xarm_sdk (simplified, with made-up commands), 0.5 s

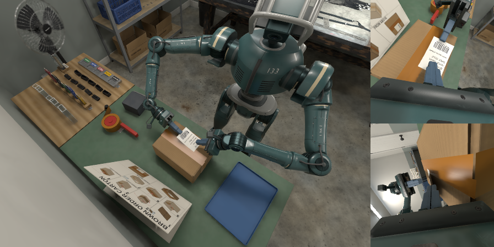R 445 -184 1013, 4 94 -34, -1 -34 -94, 0. L 442 -65 1032, 17 -75 -64, -97 -23 1, 0. Base. Camera 775 132 1830, -40 -34 -85, -60 80 -3
right.set_servo_cartesian([445.0, -183.9, 1012.8, -109.8, -0.1, -2.3])
right.set_gripper_position(1)
left.set_servo_cartesian([442.3, -65.4, 1031.9, 178.9, -49.9, -75.8])
left.set_gripper_position(0)
base.move(0.0, 0.0, 0.0)

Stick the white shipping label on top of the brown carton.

right.set_servo_cartesian([444.8, -185.5, 1008.5, -109.9, -0.1, -2.3])
right.set_gripper_position(0)
left.set_servo_cartesian([441.7, -81.3, 999.0, 179.0, -50.0, -75.8])
base.move(-0.2, 0.0, 0.0)
